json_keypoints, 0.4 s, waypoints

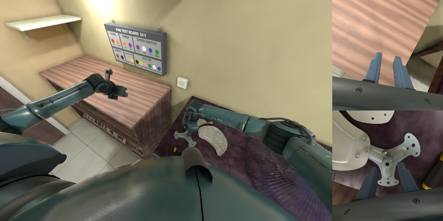R 475 -43 808, 0 1 -100, -95 -32 0, 38. L 552 361 960, 61 0 -79, 0 -100 0, 23. Base. Head 11 49. Camera 106 16 1394, 65 13 -75, 20 -98 0
{"right": {"points": [474.8, -43.1, 927.7, 502.4, -33.2, 807.8, 447.8, -51.8, 807.5]}, "left": {"points": [479.0, 361.4, 1055.7, 552.0, 340.0, 960.5, 551.9, 383.0, 960.4]}, "base": [0.0, 0.0, 0.000], "head": [0.200, 0.850]}

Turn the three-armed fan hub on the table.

{"right": {"points": [474.4, -41.7, 889.1, 503.2, -32.6, 769.4, 448.7, -51.2, 768.7]}, "left": {"points": [479.1, 361.5, 1055.6, 552.1, 340.0, 960.4, 551.9, 383.0, 960.3]}, "base": [0.1, -0.3, 0.000], "head": [0.201, 0.847]}
